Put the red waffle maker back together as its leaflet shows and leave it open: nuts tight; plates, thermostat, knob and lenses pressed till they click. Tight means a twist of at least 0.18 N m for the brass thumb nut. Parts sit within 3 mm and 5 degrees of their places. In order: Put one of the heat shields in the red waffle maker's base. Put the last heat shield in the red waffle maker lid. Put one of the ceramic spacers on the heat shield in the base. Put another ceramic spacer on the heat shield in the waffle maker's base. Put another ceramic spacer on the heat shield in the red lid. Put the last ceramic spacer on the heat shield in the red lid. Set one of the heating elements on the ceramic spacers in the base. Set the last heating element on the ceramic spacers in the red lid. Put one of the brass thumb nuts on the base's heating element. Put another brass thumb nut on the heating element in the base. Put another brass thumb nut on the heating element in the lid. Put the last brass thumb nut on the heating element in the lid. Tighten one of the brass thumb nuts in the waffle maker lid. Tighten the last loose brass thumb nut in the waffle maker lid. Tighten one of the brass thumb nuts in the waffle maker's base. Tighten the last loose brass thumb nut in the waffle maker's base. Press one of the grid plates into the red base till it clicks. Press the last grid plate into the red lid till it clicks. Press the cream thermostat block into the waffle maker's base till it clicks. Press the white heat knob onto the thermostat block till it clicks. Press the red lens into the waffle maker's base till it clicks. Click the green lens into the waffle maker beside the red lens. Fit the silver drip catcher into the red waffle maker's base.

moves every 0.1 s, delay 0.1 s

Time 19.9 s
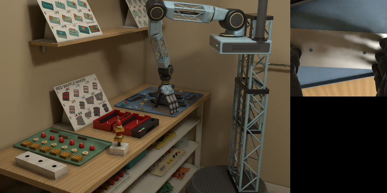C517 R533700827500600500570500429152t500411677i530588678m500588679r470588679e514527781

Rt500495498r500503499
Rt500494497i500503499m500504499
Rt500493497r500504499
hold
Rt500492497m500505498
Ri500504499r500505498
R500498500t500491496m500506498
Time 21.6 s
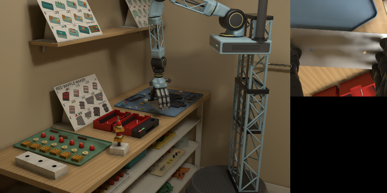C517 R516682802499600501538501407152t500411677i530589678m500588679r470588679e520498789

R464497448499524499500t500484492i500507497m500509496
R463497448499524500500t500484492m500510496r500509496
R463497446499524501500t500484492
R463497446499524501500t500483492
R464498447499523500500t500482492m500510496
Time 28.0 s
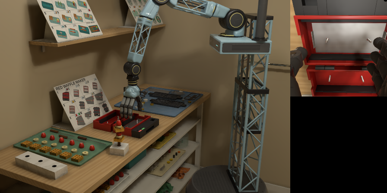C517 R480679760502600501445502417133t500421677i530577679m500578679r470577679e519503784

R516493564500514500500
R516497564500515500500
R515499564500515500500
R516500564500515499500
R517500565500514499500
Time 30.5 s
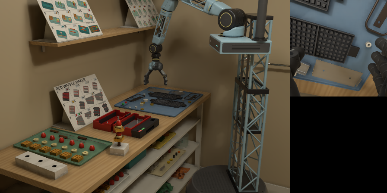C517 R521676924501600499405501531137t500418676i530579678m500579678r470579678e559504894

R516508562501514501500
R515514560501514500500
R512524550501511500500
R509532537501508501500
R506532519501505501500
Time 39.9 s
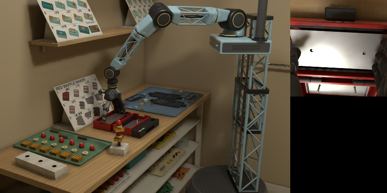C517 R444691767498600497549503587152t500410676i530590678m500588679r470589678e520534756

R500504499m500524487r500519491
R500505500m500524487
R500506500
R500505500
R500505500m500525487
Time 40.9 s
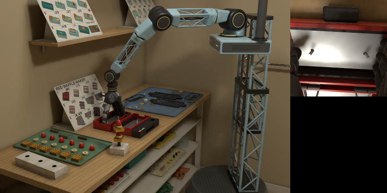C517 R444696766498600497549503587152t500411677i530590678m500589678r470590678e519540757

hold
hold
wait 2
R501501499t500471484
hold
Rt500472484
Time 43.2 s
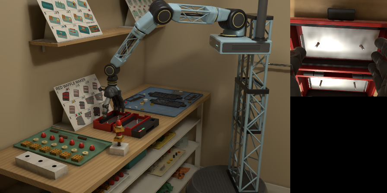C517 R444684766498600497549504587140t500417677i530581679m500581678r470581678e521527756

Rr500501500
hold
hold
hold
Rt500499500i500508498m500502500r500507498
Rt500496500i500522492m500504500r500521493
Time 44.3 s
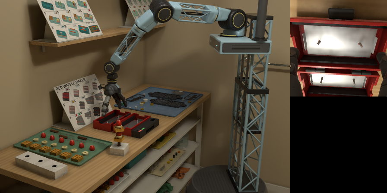C517 R444682766498600497549503587152t500407676i530620661m500591678r470619661e521527756

Ri500505496
R500499501t500502500m500497500r500504497
R501492502500501500500t500505500m500494500
R502486505500502500500t500508500m500491500
R505485510500505500500t500510500m500491500
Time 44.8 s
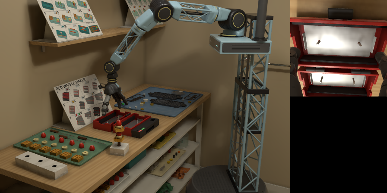C517 R444679767498600497550504587148t500412676i530622659m500584678r470624657e522524756

R508490516501508499500t500511500m500490500
R508495518501510499500t500509500m500490500
R508497519501510499500t500507500m500490500
R510499520501510499500t500506499m500489500
R510500520501510499500t500506499m500489500
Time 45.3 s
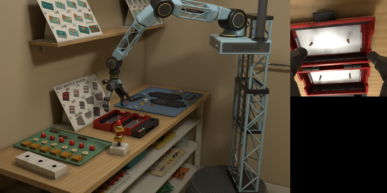C517 R449677776499600499563502578119t500425676i530622659m500568678r470625657e522519757

R509500519501510499500t500507499m500489500
R509500519501510499500t500508500m500489500
R509500520501510499500t500509500m500489500
R509501520501510499500t500509500m500488499
R508501519501510499500t500509500m500488494
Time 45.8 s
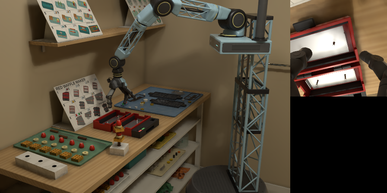C517 R454677786500600500576500565091t500436676i530622659m500551678r470625657e521518760

R509501519501510499500t500509500m500488489
R509501519501510499500t500509500m500490485
R509500520501510499500t500509500m500491488
R509500520501510499500t500509497m500491493
R509501520501510499500t500510492m500496497
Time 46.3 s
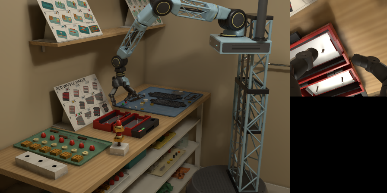C517 R458677796502600501587498550060t500449675i530622659m500533661r470625657e520517762

R509501519500510499500t500511487m500497499
R509501519500510499500t500511485m500496500
R509500519501511499500t500510489
R509501519501510498500t500509494
R509501519500510498500t500507498
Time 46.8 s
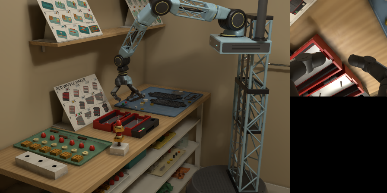C517 R463678805504600502594496533038t500466658i530622659m500527660r470625657e519517766

R509501521500510499500t500499503i500501499m500492497r500498502
R509500520500510499500t500494503i500502498m500499500r500501500
R510501519501510499500t500498500
R509501519501510499500t500503498i500503497
R509502519500510499500t500502499m500502501
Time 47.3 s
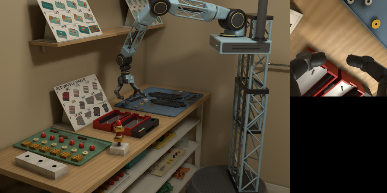C517 R468678815506600501599494516036t500466658i530621660m500525660r470625657e518518770

R509501520500510498500t500502499m500501500
R509502520500510498500t500504500
R509502520500510499500i500505496
R509503520500510499500
R509504519500510499500
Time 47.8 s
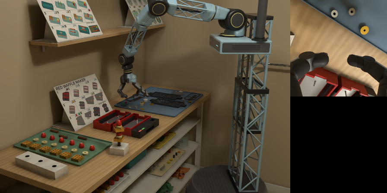C517 R472679825508600500600492498032t500471658i530624658m500526660r470624657e516519776

R509505519500510499500i500501499
R509505519500510499500
R509506519500510499500
R509507518500510499500
R508508518500509499500
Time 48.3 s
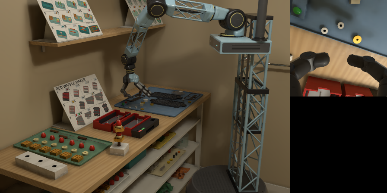C517 R477683835510599498597490480032t500471658i530625657m500526660r470624657e514522782

R507509517500508499500e496512511
R507511516500508499500e496514510
R507514514499508499500e496515512
R506516512499506500500
R505519509500504500500
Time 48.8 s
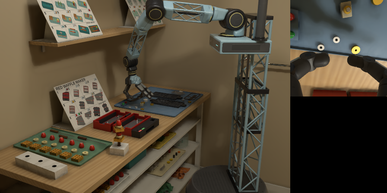C517 R480689842511599496593488467032t500471658i530625657m500526660r470624657e512528788

R503520505
R501519501500501500500
R501518500
R500511500
hold
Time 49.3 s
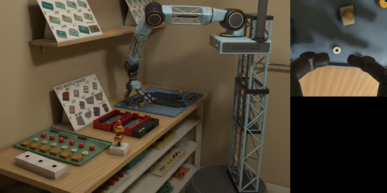C517 R481698844512599495593488465032t500471658i530625657m500526660r470624657e511536791

hold
hold
R500507500t500502500m500498500
R500513500t500505500m500495500
R501517500
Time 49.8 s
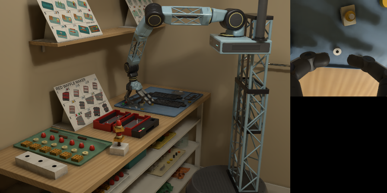C517 R481700843512599495593488465028t500473658i530625657m500524660r470624657e511538791

R500514501t500504500m500495500
R501509501t500503500m500495500
Rt500503500m500495500
R500500500t500503499m500495500r500500499
Rt500504499m500495500
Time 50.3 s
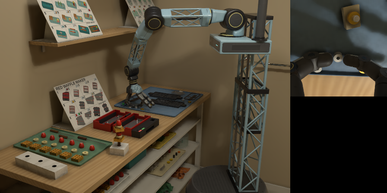C517 R481704844511599495593488465016t500478658i530625657m500517660r470624658e511541793

R500500500t500504499m500495500
Rt500504500m500495500
Rt500501499i500499501m500497498r500504496
Rt500501498i500496503m500496497r500503498
Rt500503498i500495504m500494497r500501499
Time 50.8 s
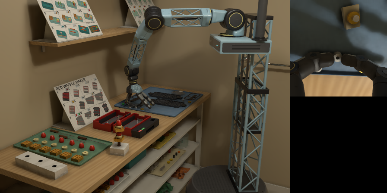C517 R481704844511599495593488465010t500480658i530624658m500514660r470619662e511541792

Ri500494505
Rt500504499i500493505m500494498r500498501
R500499500t500505498i500492506m500493497r500495504
R500495500i500492505r500492506
R500487500t500506497i500494504m500492496r500492506
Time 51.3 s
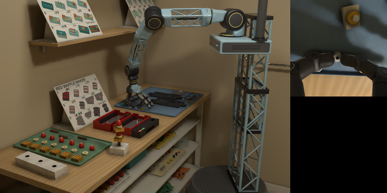C517 R481704844511599495593488465009t500480658i530613666m500513660r470616664e511541792

R500478497500499500500i500494504m500491495r500494504
R500471485500494500500t500506497i500495503m500490495r500495503
R501467471500488500500t500507497i500495503m500489495r500495503
R502472454500481499500i500495503m500488494r500494503
R503480444501477499500t500508496i500495503m500487493r500494503e511478454
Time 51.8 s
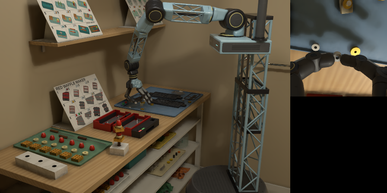C517 R481690833511599497597488479009t500481658i530605671m500513660r470606670e513526783

R502488438501475499500t500509495i500495503r500494503e513484451
R502492437500475499500i500496502m500486492r500495503e514488453
R503495438500474499500t500510495i500495502r500495503
R503497438500474500500i500496502r500495503
R503497437500474500500
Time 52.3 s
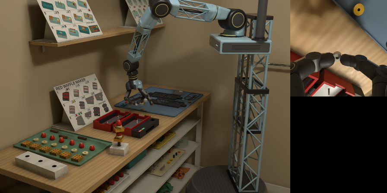C517 R483686802512599503596488524009t500481658i530598675m500513660r470598675e521519760

R503497437500475499500i500497502m500485491r500497501
R503497437500475499500
R503498438499475500500
R503502443499477500500
R502507452500480500500
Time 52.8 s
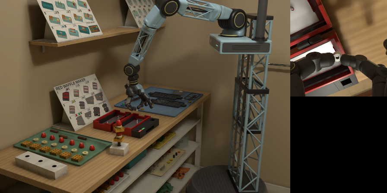C517 R484685770510599508576488563009t500481658i530595676m500513660r470595676e530517741

R501513468500487500500
R501515484500494500500
R500511497
hold
R500500501499500501500
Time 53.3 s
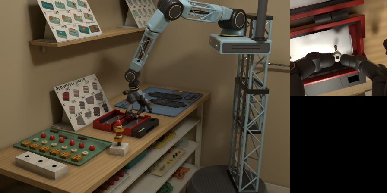C517 R484690762509599509568487572009t500481658i530595676m500513660r470595676e533522735

hold
hold
hold
hold
R500501500
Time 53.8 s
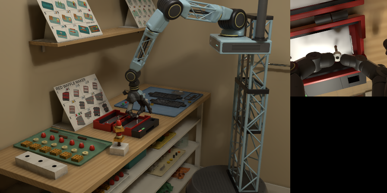C517 R484690762508599509568488572009t500481658i530595676m500513660r470595676e532521736

R500503500
R501505500500500501500
R501506500499500501500
R501506500499500501500
R500506501499500501500
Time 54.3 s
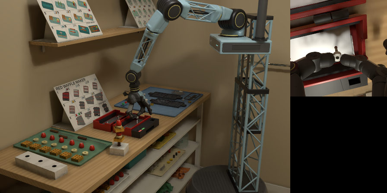C517 R485693762507599508568489572009t500481658i530595676m500513660r470595676e531523737

R501506500499500501500
R501506500
R501506501500500501500
R500506501
R500506500
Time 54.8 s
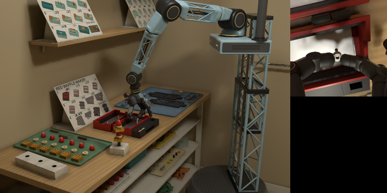C517 R485696762506600507568491573009t500481658i530595676m500513660r470595676e530524739

R500506500
R501506500
R500506500
R500505500
R500506500
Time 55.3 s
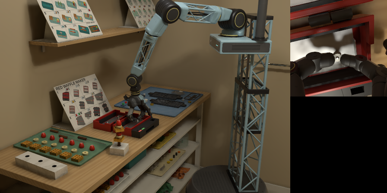C517 R485699762506600507568491573009t500481658i530595676m500513660r470595676e530527739

R500506500
R500505500
hold
hold
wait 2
Rt500508496m500488493
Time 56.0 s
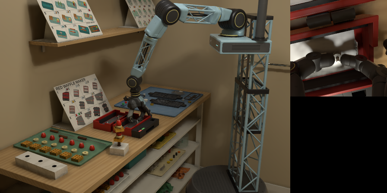C517 R485701762506600507568491573009t500481658i530595676m500513660r470595676e529529739

R500499501t500503499m500495498
R500498501t500499500m500501500
R500498500
R500497500t500498500
R501495500t500498500i500507497m500504500r500507497
R500486501t500495500i500517491m500507500r500518490
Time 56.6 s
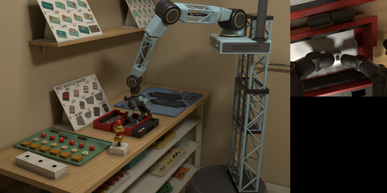C517 R485700762506600507568491573011t500480659i530595676m500514661r470595676e529528739

R500478504500499500500t500493500i500518489m500510500r500520488
R500471519500495500500t500491500i500515490m500510500r500518488
R503471537500492500500t500495499i500513490r500513491
R503477553500489500500i500511491r500509493
R504486561500487499500
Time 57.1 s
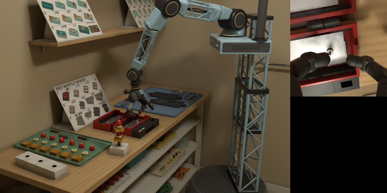C517 R485688772504600508562491578031t500472658i530619662m500526661r470621660e527514749

R505493565500485499500
R504497566500485499500i500502498r500501499
R504499566500486499500
R505500566501486499500
R505500565501486499500
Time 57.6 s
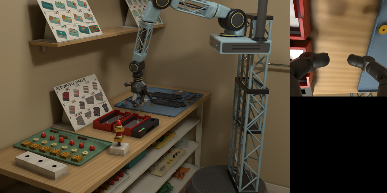C517 R487685805503600509540491591032t500471657i530624657m500527661r470624657e518509778

R504499565500486500500
R504499566500486500500
R505500566500485500500
R505500565500485500500
R504500565500486500500
